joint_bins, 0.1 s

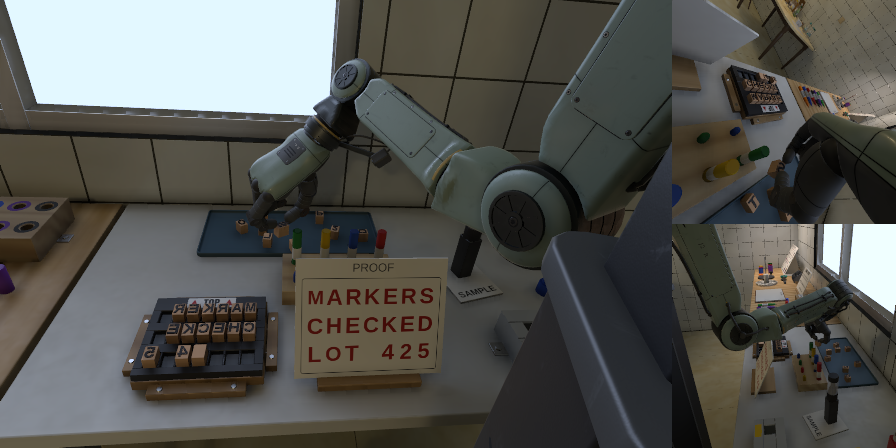R joints -43 6 95 37 -90 -97, 327 399 83, 18 18 -97, -76 65 -2, 7, tips 22 37 129, 24 72 131, 8 54 76, -13 52 67. Torso joints 730. Base. Camera -239 199 470, 83 14 -54, 22 -97 8

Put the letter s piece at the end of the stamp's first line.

116 132 123 129 121 119 0 128 128 128 128 128 128 128 128 128 128 128 128 128 128 128 128
